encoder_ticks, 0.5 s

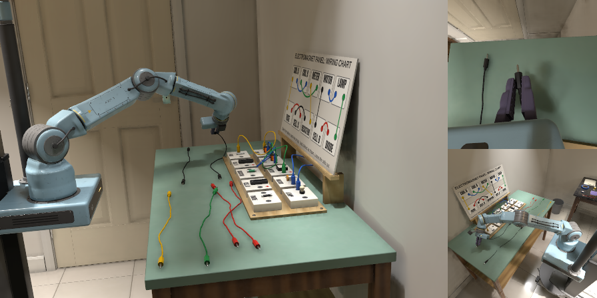R joints -38 65 -32 56 52 89 45, 647 422 891, -14 69 -71, 98 20 0, 11. Torso joints 474. Base. Camera 468 -1476 1304, 11 96 -25, 99 -12 -6
1615,2786,1686,2689,2638,3060,2566,11,474,0,0,2048

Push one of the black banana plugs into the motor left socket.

1705,2754,1665,2579,2306,3309,2376,0,473,0,0,2048
